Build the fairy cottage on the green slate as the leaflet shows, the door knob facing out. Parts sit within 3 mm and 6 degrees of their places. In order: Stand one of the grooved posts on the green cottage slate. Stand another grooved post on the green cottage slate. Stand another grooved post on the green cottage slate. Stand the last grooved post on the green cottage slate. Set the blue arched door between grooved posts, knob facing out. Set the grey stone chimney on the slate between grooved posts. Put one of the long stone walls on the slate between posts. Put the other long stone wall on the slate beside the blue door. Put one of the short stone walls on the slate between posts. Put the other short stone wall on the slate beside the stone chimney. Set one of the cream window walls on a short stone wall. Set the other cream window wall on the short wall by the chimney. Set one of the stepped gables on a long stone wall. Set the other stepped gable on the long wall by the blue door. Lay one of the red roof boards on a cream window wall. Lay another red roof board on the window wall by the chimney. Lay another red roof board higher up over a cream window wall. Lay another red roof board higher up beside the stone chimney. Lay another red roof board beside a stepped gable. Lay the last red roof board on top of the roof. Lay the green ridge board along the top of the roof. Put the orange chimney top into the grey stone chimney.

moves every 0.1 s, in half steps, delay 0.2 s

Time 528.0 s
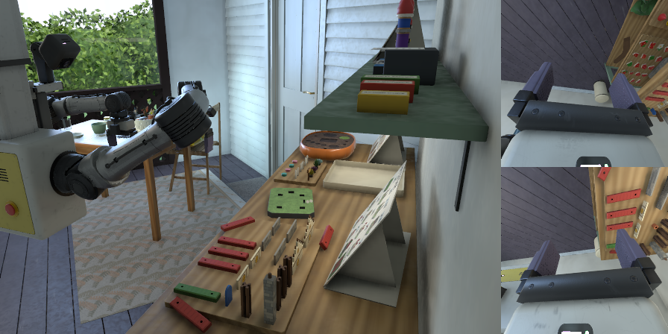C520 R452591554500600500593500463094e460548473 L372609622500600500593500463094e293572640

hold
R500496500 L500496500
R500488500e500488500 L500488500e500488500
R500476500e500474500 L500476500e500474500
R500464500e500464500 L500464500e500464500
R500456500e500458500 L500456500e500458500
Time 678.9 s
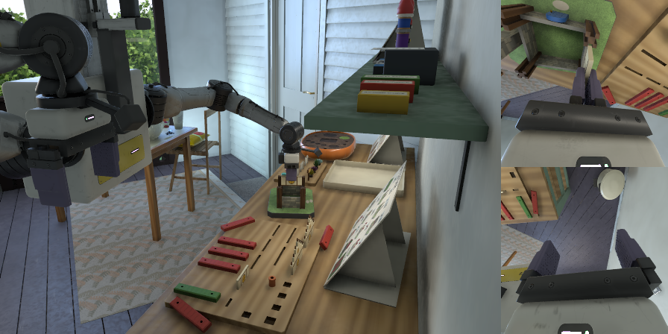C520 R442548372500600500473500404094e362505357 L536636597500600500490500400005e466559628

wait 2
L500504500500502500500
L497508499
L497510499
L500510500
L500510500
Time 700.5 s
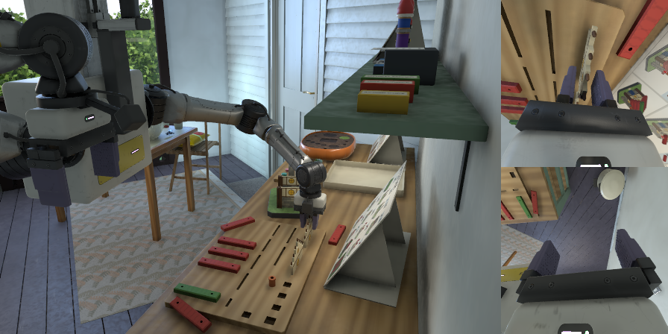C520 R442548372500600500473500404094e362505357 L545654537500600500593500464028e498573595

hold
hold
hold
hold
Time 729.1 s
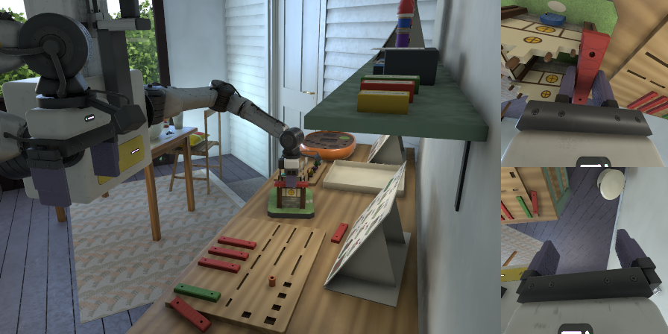C520 R442548372500600500473500404094e362505357 L536641597500600500489500401038e468559627

hold
L500492500
L500480500
L500462500
L495454496500500500506
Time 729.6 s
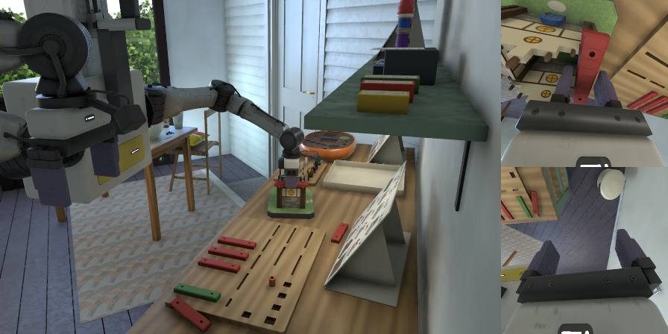C520 R442548372500600500473500404094e362505357 L536640596500600500489500401038e468559627

L482466483500502500500
L463486467500504500500
L446504452500506500500
L433514444500506500500
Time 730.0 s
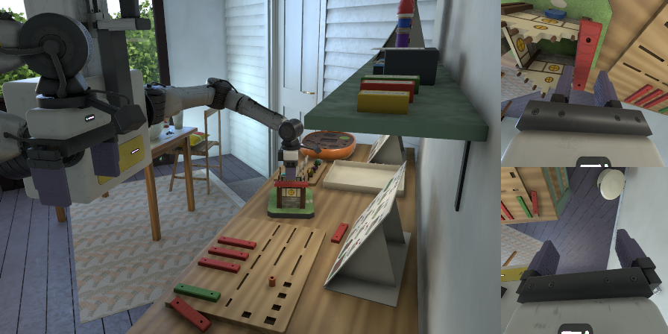C520 R442548372500600500473500404094e362506357 L532632593500600500487500401044e464557629

L427520438500508500500
L425524435500508500500
L425526435498508501500
L426526434499508503500
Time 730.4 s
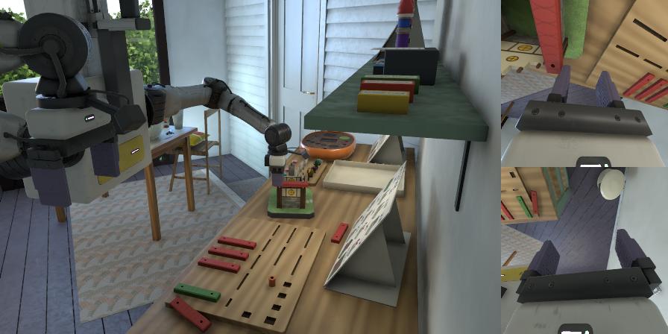C520 R442548372500600500473500404094e362505357 L518635581501600500482500402044e461558631

L427526436501508502500
L426528434500510500500
L425528435498510501500e526514485
L426526437498508501500e533518478
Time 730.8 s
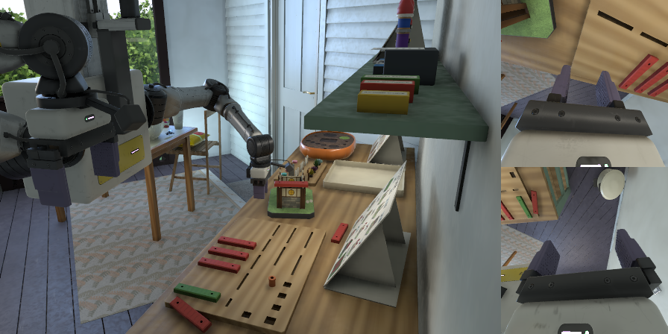C520 R442548372500600500473500404094e362505357 L502641567500600501476501403044e464561629

L426526434500508500500
L425528435500508500500
L425528435500508500500
L430528439500508500500
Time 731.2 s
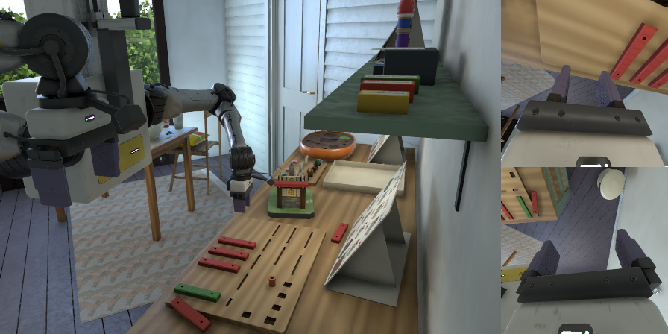C520 R442548372500600500473500404094e362505357 L483648551500600500469500405044e472567624

L441532448498506501500
L454536461498506501500
L474534479e520530472
L490528490
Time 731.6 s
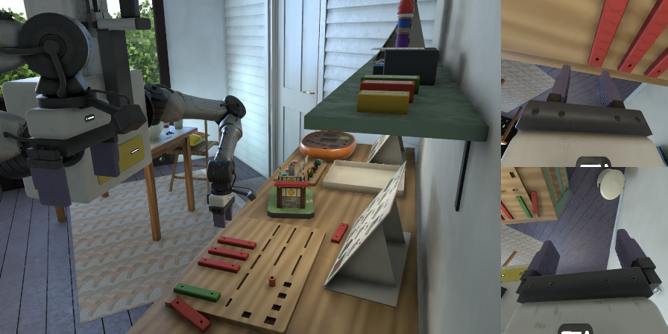C520 R442548372500600500473500404094e362505357 L471654540500600500465500406044e480578615

L499518498
L500510500
hold
hold
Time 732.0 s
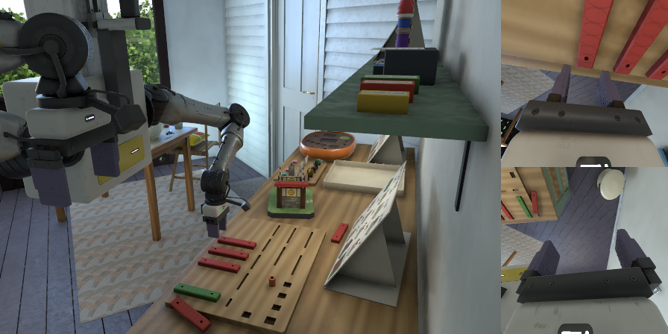C520 R442548372500600500473500404094e362505357 L469659538500600500464500407044e481580612

hold
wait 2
L501508502
L499518503
L498526501
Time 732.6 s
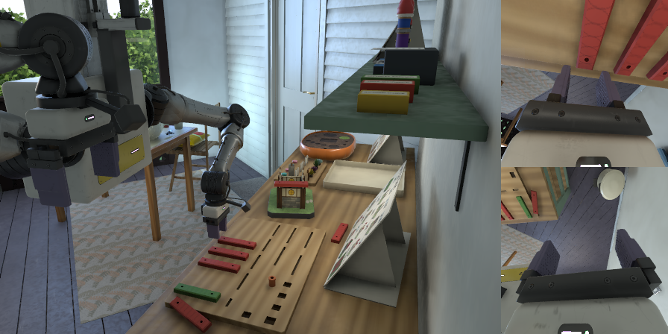C520 R442548372500600500473500404094e362505357 L469660538500600500464500407044e481581612

L500528500
L500520500
L500510500
hold
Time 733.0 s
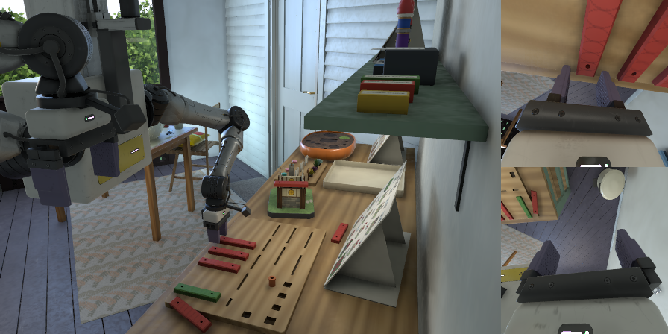C520 R442548372500600500473500404094e362505357 L469665538500600500464500407044e481583611

hold
L500500500500500500460
L500500500500500500460
L500500500500500500460
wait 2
